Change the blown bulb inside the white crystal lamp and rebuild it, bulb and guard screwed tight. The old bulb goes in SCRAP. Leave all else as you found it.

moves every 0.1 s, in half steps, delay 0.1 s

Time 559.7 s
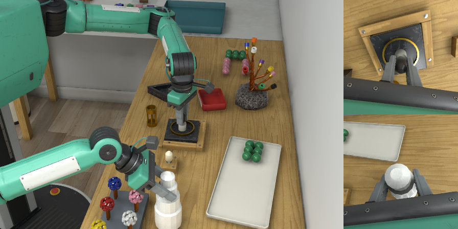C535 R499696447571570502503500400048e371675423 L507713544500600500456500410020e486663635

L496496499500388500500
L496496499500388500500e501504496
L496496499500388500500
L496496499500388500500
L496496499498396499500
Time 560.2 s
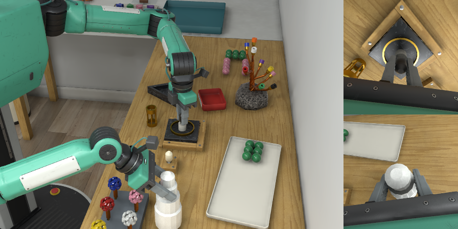C535 R499696447571570502503500400048e371675424 L507713544500600500555500416020e486665635

L496496499498434499500
hold
L496496499500496500500
hold
hold
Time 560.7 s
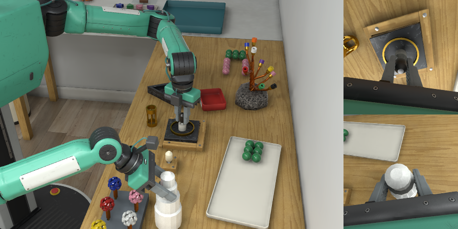C535 R499696447571570502503500400048e371675423 L507713544500600500583500445020e486666635

L496496499498500499511
hold
L496496499
hold
L497498501500508500500
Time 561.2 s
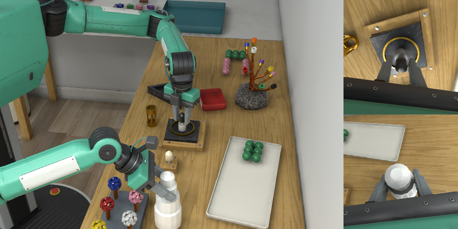C535 R499696447571570502503500400048e371675424 L506713544501600499583499445031e486666635

L497498501500548500500
L497496501500588500500
L497496501500608500500
L497498501500612500500
L497498501501612498500
